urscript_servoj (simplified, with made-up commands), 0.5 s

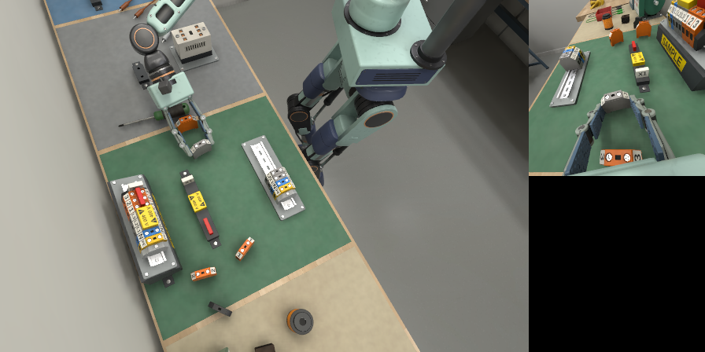R joints 32 98 72 75 -39 66 84, 498 235 32, -38 67 -64, 87 49 0, 55. Torso joints 418. Base. Camera 422 662 803, -12 -38 -92, -99 9 9
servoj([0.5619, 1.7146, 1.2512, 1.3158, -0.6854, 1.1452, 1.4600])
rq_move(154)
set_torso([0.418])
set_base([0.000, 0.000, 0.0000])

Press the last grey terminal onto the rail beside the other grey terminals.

servoj([0.5975, 1.6282, 1.2698, 1.4123, -0.6407, 1.1316, 1.5215])
rq_move(176)
set_base([0.000, 0.000, 0.0001])
